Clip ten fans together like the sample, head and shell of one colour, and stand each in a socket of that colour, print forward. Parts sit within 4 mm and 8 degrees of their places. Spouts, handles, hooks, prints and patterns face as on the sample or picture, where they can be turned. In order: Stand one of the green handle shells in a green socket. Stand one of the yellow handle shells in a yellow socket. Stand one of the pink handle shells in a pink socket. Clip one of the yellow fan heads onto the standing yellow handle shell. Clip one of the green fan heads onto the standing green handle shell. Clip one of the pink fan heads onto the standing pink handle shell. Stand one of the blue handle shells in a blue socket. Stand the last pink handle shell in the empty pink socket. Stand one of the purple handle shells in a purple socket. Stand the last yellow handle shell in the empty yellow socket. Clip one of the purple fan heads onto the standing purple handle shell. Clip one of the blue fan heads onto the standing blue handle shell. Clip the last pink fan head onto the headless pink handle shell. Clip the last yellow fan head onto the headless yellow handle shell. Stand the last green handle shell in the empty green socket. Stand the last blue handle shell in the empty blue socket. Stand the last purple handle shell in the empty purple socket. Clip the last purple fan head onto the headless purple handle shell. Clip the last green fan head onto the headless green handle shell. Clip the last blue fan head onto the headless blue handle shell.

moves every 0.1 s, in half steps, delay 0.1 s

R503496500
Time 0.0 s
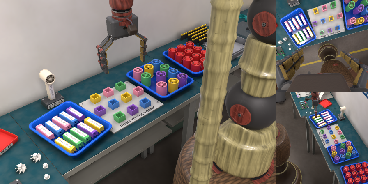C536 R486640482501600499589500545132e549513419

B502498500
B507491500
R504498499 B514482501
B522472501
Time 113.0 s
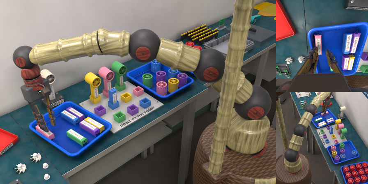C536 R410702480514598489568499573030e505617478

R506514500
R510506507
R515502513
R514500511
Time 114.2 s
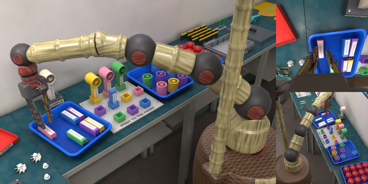C536 R405702484514598488569499573030e502623481

hold
hold
hold
hold
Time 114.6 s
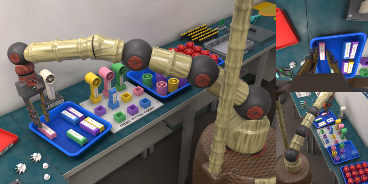C536 R404701485513598488569500573030e500627482

R503498500
hold
hold
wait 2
R507496499
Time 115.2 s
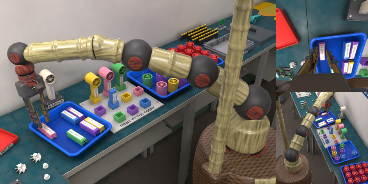C536 R403701485513598488569500573030e499628482

hold
hold
hold
hold
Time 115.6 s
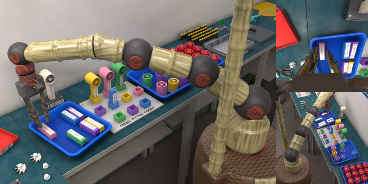C536 R404701485513598488569500573030e500627482

R504504499
R504510499
R504522499
R504526499
R504524499
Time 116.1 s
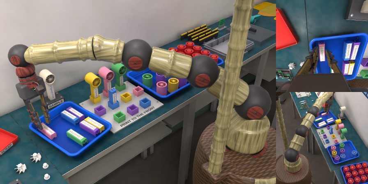C536 R403704485513598488569500573030e500628482

R504516499
R506506500
R506500500
hold
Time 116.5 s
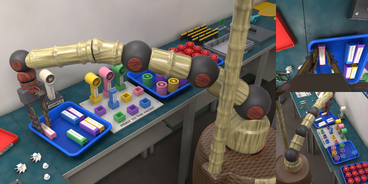C536 R404709485513598488569500573030e499629482

R504496499500500500491
hold
hold
R504496499
